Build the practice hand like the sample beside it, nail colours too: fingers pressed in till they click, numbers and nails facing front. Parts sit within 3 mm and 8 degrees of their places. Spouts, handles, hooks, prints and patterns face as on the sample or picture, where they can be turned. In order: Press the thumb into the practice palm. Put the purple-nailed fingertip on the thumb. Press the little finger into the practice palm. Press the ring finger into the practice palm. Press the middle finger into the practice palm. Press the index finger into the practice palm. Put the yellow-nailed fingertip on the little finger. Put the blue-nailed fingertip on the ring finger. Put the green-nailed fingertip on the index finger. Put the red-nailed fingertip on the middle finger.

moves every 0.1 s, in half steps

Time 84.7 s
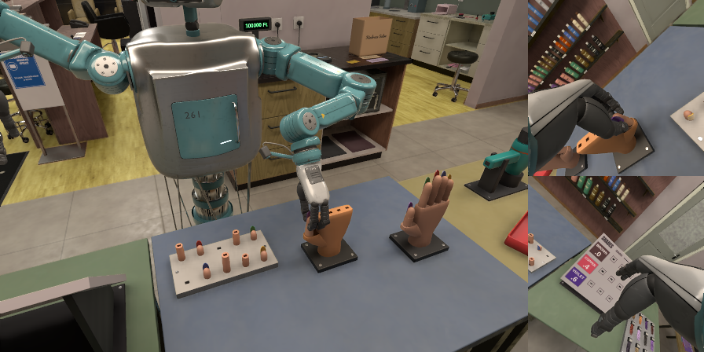C534 R378569382500600500537500407096t515488623i521606624m504606625e328522464 L525624389500600500462500592014t515469624i521439626m503441625e563576468

L500468500t500502500i500498500m500497500e504478498
L500442500t500507499i499492499m500491500e504466495
L496424500t500506500i500493500e500462491
L479422495t500503500m501494500e489464481
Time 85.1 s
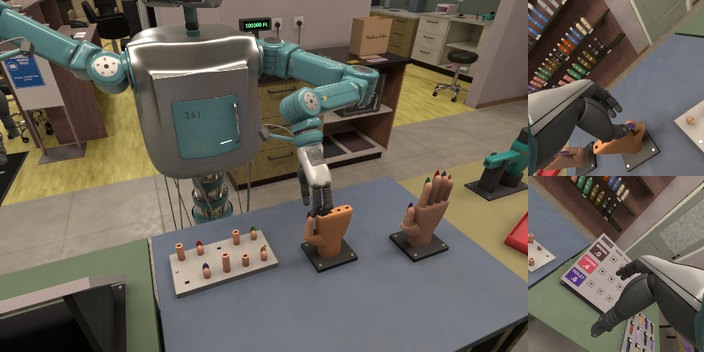C534 R378569382500600500537500407096t515488623i521606624m504606625e328522464 L525611389500600500462500592028t515475624i521432625m503433625e564570468

L458436494e479466470
L437488489
L424540487500502500500
L423572488
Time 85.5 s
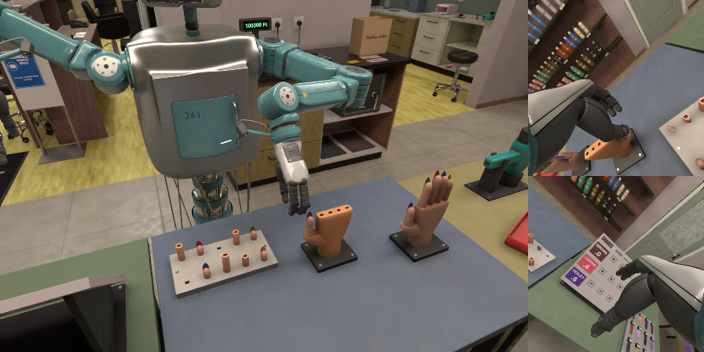C534 R378569382500600500537500407096t515488623i521606624m504606625e328522464 L511612386500600500462500593028t515475624i521432625m504432625e557568460

L425580489
L428584489
L430584488500502500500e446542473
L432584489e445538475
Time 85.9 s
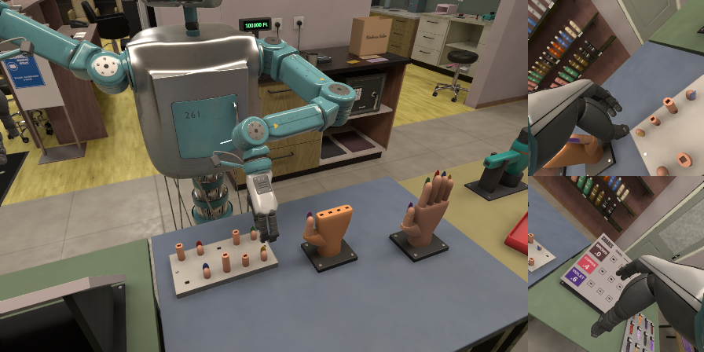C534 R378569382500600500537500407096t515488623i521606624m504606625e328522464 L495630384500600501463499593028t515475624i521432625m504432625e546578453

L440582490e448540481
L456576495
L473564497
L487548498
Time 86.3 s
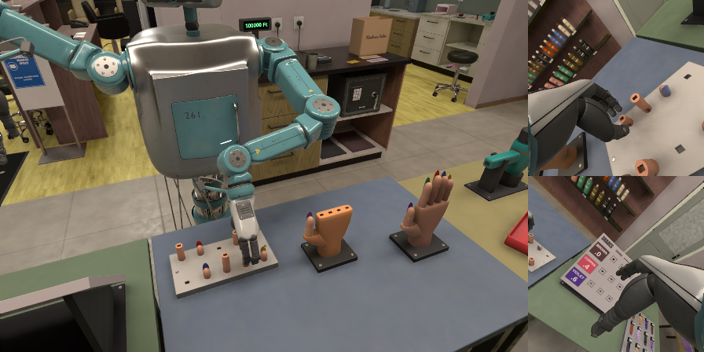C534 R378569382500600500537500407096t515488623i521606624m504606625e328522464 L487645382500600501463499593028t515475624i521432625m504432625e537586450

L497532499
L500516500
hold
L500500500
hold
Lt500497500i500502500m500502500
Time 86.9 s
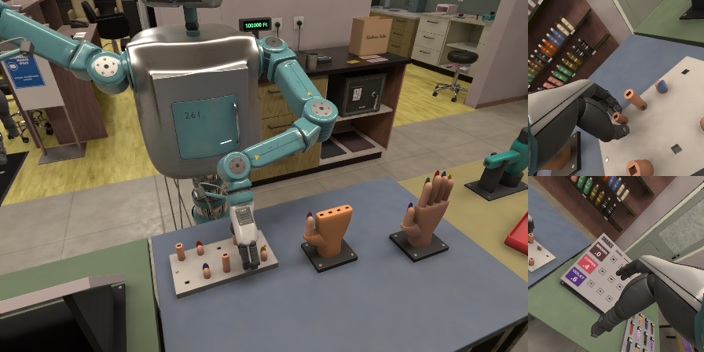C534 R378569382500600500537500407096t515488623i521606624m504606625e328522464 L487648382500600500463500593028t515475624i521432625m504432625e535589450

Lt500495500i500504500m500504500
Lt500495500i500504500
Lt500496500i500504500m500504500
Lt500496500i500504500m500504500
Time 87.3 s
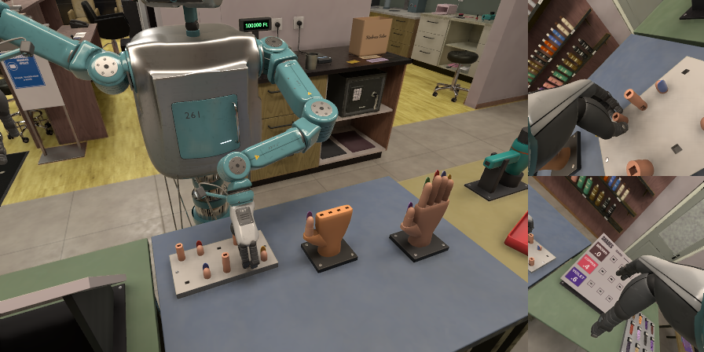C534 R378569382500600500537500407096t515488623i521606624m504606625e328522464 L487648382500600500463500593018t515469624i521437625m504436625e535589450

Lt500496500i500504500m500504500
Lt500496500i500504500m500504500
Lt500501500m500504500
Lt500501500i500499500m500504500
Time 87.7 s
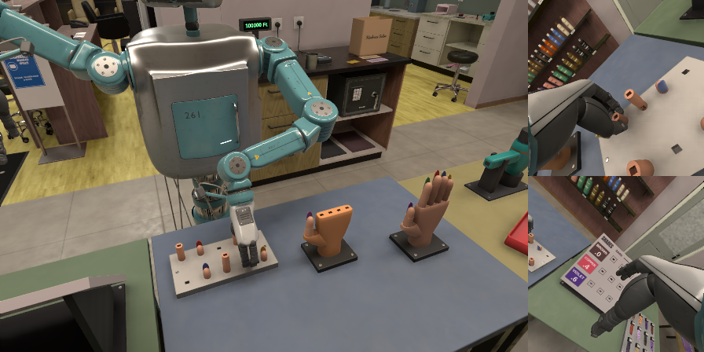C534 R378569382500600500537500407096t515488623i521606624m504606625e328522464 L487648382500600500463500593013t515468625i521440626m504441625e535589450

Li500499500m500505500
Lt501496499i500502499m500499500
Lt501493498i500504499m500499499
L500498500
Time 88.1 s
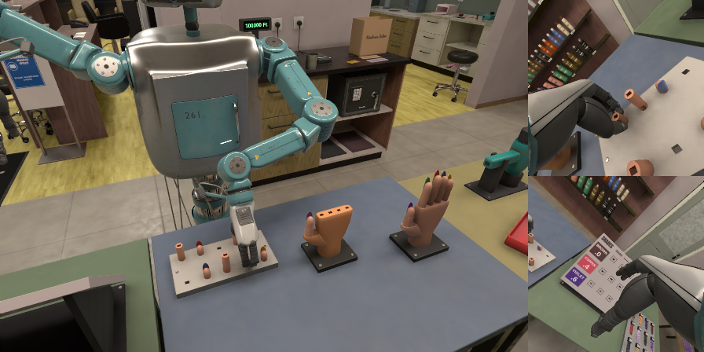C534 R378569382500600500537500407096t515488623i521606624m504606625e328522464 L487648382500600500463500593012t515467624i521440625m504441625e536589450

L500486500t500496499m500501499
L503468501m500502499
L505442502e516466496
L514420504e523456496
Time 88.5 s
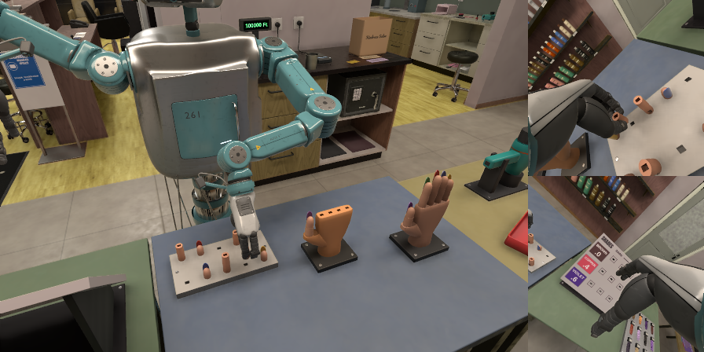C534 R378569382500600500537500407096t515488623i521606624m504606625e328522464 L488639383500600500463500593011t515467624i522440625m504441625e537585450

L532408508e537452505
L550408511e549452514
L568414515t500496499i499504499e559454525
L579424518t500495499e565460535
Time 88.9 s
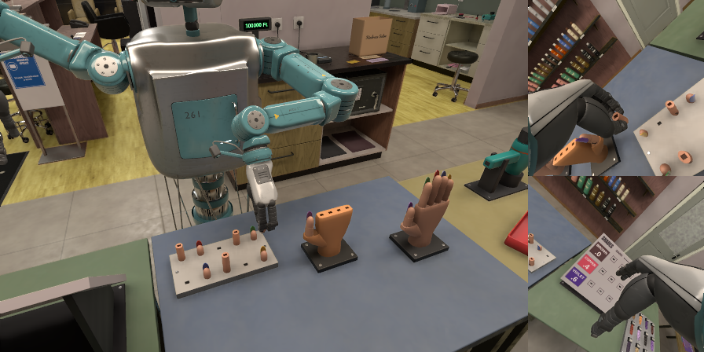C534 R378569382500600500537500407096t515488623i521606624m504606625e328522464 L497622385500600500463500593011t515467624i521440625m504441625e547575453

L587434521e565464544
L590442523t501494499e562468550
L595446523t501496499i500503499m500501500e560472556
L597448522500498500500e555474559
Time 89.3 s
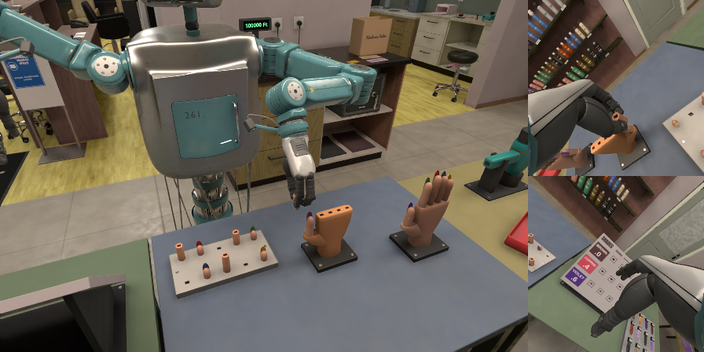C534 R378569382500600500537500407096t515488623i521606624m504606625e328522464 L520607391500600500463500593011t515467624i521440625m504441625e561568464

L598452524e549476560
L598456524t500496499e545478562
L598476524e543488565
L595500523t500495499i500504499
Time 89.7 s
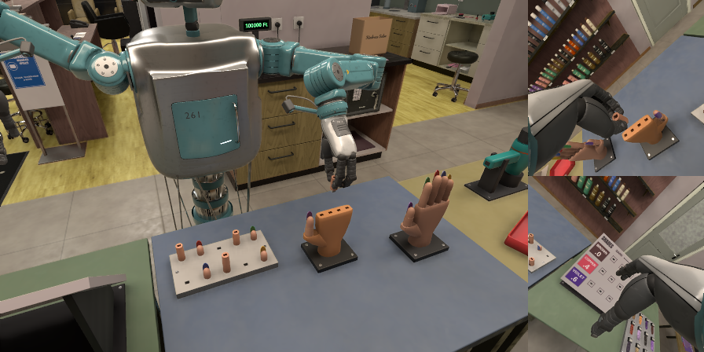C534 R378569382500600500537500407096t515488623i521606624m504606625e328522464 L541600396500600500463500593011t514467624i521440625m504441625e571564477

L569530517502498499500m500502500
L539550508
L515550503t501496499i500503499
L505536502m500501499
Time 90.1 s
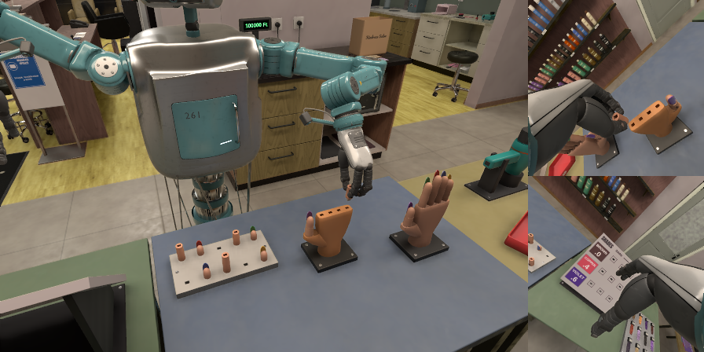C534 R378569382500600500537500407096t515488623i521606624m504606625e328522464 L548609398500600501462499592011t514467624i522441625m504441626e574567484

L500518500
L500506500
hold
hold
L500508500
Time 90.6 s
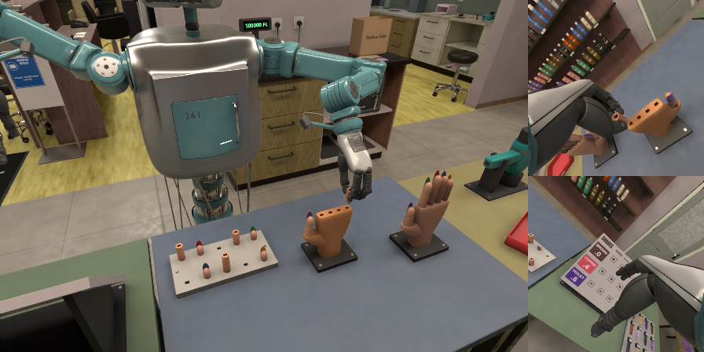C534 R378569382500600500537500407096t515488623i521606624m504606625e328522464 L548610398500600501462499592011t515467624i522440625m504441625e574569485

L497516499
L497518499
L499512498498500501500
L500510500
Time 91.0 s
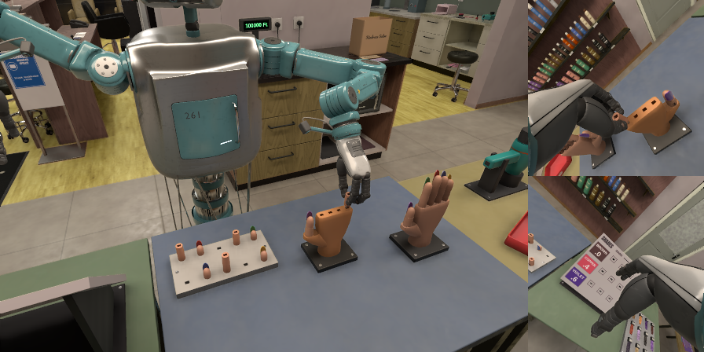C534 R378569382500600500537500407096t515488623i521606624m504606625e328522464 L548614398500600500462500592011t515467624i522440625m504441625e574570485

L501508502
L500506500
hold
hold
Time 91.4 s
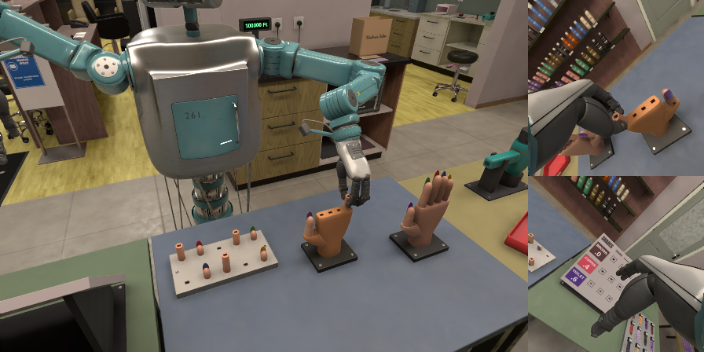C534 R378569382500600500537500407096t515488623i521606624m504606625e328522464 L548615398500600500462500592011t515467624i522440625m504441625e574571485

hold
L501512502t501492498i499506498m500503499
L501526502t502485495i499510497m501505498
L501532502t502481493i499512495m501506497
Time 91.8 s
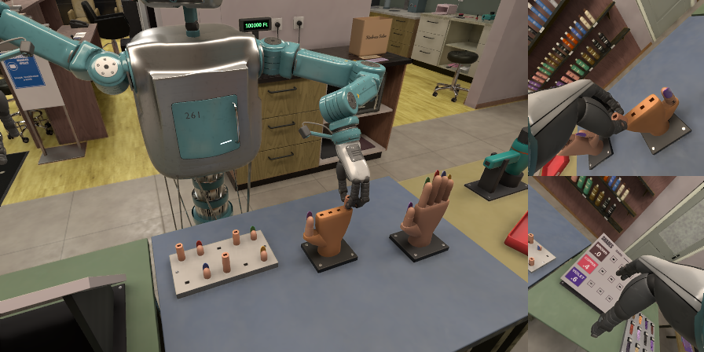C534 R378569382500600500537500407096t515488623i521606624m504606625e328522464 L548617398499600499462500592009t515466624i521442625m504442625e574572485

L500534504t502479492i499513495m500506497
L502536504t502477491i499514495m500507498
L503536505t503475490i498515494m500508497
L503532505
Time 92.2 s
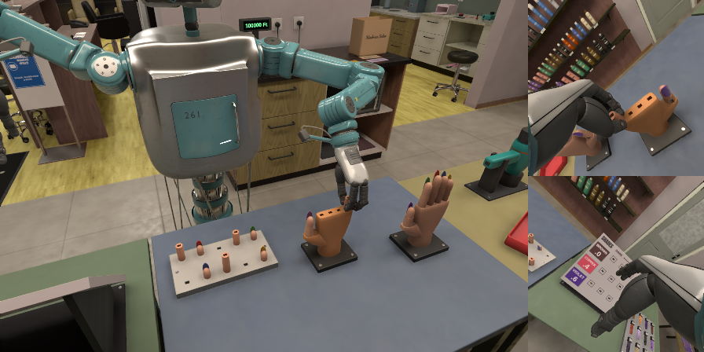C534 R378569382500600500537500407096t515488623i521606624m504606625e328522464 L548619398500600498462502592007t515465624i522443624m504442624e574573486

hold
hold
hold
L505512504
L505496502e500488496
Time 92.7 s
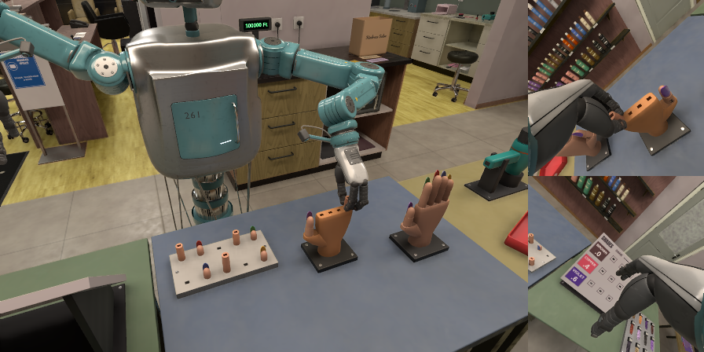C534 R378569382500600500537500407096t515488623i521606624m504606625e328522464 L548619398499600499462501593008t515465624i520443625m503442624e574573486

L504494500
L505494502
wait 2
L504498500t502481493i500512495m501506497
L504500500t501493498i500504499m500502499
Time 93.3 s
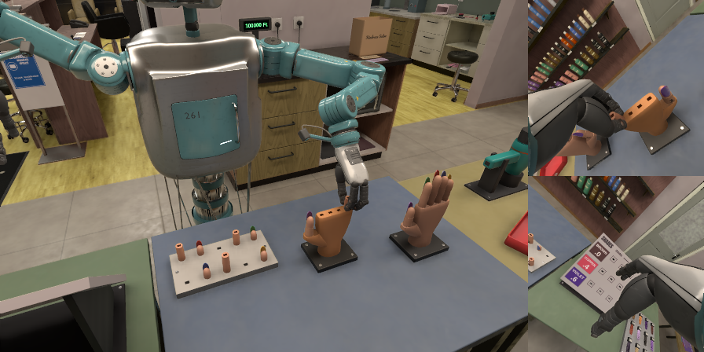C534 R378569382500600500537500407096t515488623i521606624m504606625e328522464 L548618398499600500462500593008t515465624i520443625m503442625e574572485

Lt500501500i500499500m500499500
L504496500t500501500i499498500m500499500
L504484500t500501500i499498500m500498500
L503468501t500501500i500498500m500497500
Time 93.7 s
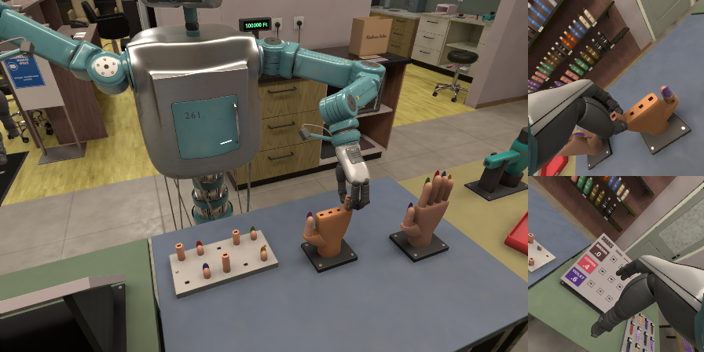C534 R378569382500600500537500407096t515488623i521606624m504606625e328522464 L548617398499600500462500592013t515468624i520439625m503440625e574571485

L498444501t500505499i500495499m500494500
L488428500t500508500i501491500m501492501
L454442496t500506500i501494500
L417468491e477484449
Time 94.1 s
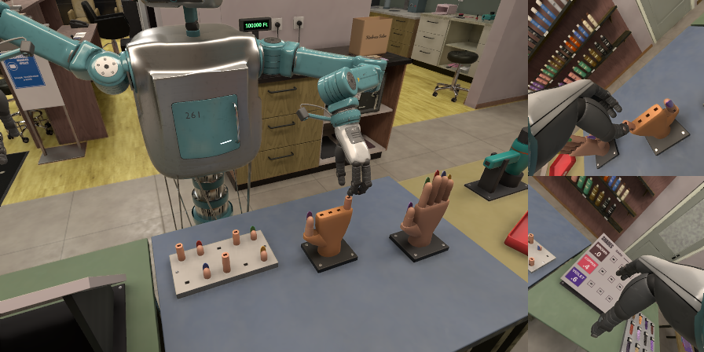C534 R378569382500600500537500407096t515488623i521606624m504606625e328522464 L544604397499600500462500592027t515474624i521432625m504432625e573567482

L398500490e467496440
L396522489e462508439
L397538491e456518437
L398540490500502500500
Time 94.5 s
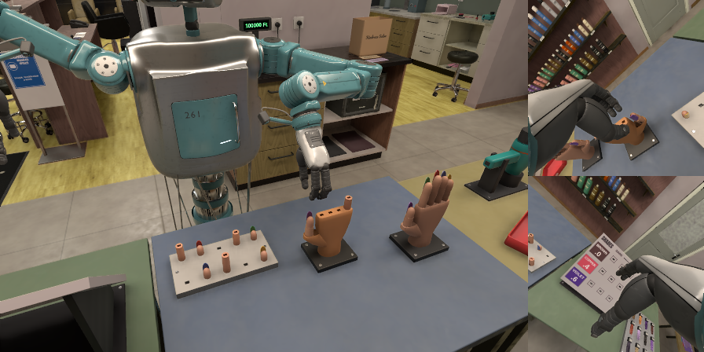C534 R378569382500600500537500407096t515488623i521606624m504606625e328522464 L522608395500600500462500592028t515475624i521432625m504432626e565568469

L398542490
L398542490
L399542491
L399542491e428520448
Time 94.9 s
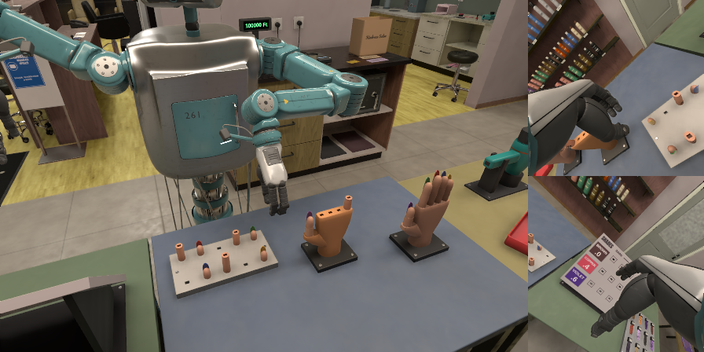C534 R378569382500600500537500407096t515488623i521606624m504606625e328522464 L500617393500600500462500593028t515475624i521432625m504432626e552574456

L398542490e424518453
L398542490e420522457
L399542491
L401542490
